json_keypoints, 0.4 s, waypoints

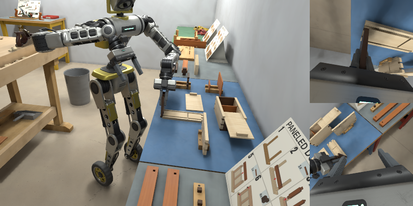R 450 -331 256, 64 0 -77, 0 -100 0, 96. L 506 -165 73, 29 -50 -82, 87 50 1, 11. Base. Camera 1103 -1014 611, -54 71 -46, 78 62 4
{"right": {"points": [373.2, -331.1, 348.1, 450.2, -273.1, 256.1, 450.4, -388.7, 256.1]}, "left": {"points": [471.3, -105.2, 171.3, 520.0, -156.9, 73.3, 492.7, -172.5, 73.0]}, "base": [0.0, 0.0, 0.000]}

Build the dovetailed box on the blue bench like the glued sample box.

{"right": {"points": [373.5, -331.3, 347.6, 450.5, -273.3, 255.7, 450.6, -388.9, 255.6]}, "left": {"points": [471.7, -106.9, 165.2, 515.6, -161.4, 67.2, 497.9, -171.6, 67.0]}, "base": [-0.1, -0.1, 0.000]}
